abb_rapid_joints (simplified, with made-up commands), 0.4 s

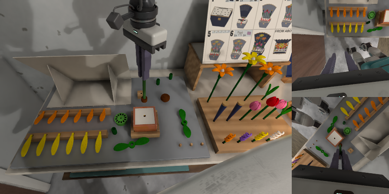R joints 117 33 -110 93 -68 84 -52, 482 -155 1028, 1 0 -100, 95 30 1, 10. L joints 159 62 -135 121 -57 93 38, 335 300 1103, 0 0 -100, -17 -99 0, 38. Torso joints 367. Base. Head -22 49. Camera 142 -28 1332, 61 -24 -76, -37 -93 0
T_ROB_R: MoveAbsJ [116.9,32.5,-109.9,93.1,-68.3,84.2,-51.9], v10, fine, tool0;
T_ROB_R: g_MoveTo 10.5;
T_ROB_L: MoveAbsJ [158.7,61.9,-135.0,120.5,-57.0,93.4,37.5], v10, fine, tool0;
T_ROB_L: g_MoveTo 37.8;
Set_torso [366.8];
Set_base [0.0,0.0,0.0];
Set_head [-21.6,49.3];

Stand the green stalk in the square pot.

T_ROB_R: MoveAbsJ [116.2,34.9,-103.5,102.5,-68.9,87.7,-88.4], v150, fine, tool0;
T_ROB_R: g_MoveTo 0.4;
T_ROB_L: MoveAbsJ [158.7,62.0,-135.0,120.6,-57.1,93.3,37.6], v10, fine, tool0;
Set_base [-0.1,0.0,0.0];
Set_head [-21.5,49.3];
